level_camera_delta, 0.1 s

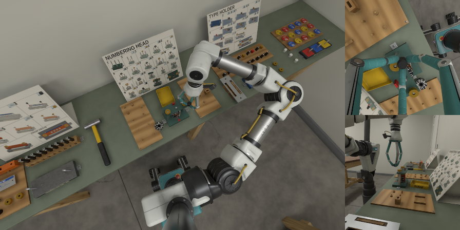R 88 706 335, 0 100 0, -52 0 -85, 17, tips 0 -15 199, 13 7 199, -14 8 199. Camera 868, 0 93 36, 100 0 0

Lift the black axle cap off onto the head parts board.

R562506505500500499484t500508498i488495496m513494495
